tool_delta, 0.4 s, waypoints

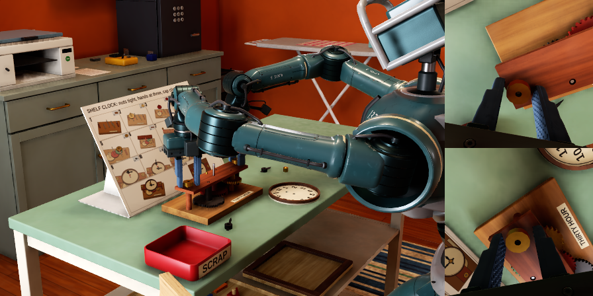R 37 508 1507, 0 100 0, 54 0 -84, 33. L -86 508 1338, 0 100 0, 95 0 32, 33. Base. Camera 604, 0 30 95, 100 0 0

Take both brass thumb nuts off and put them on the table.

R500500500500500601500 L500500500499499600500 B500500500
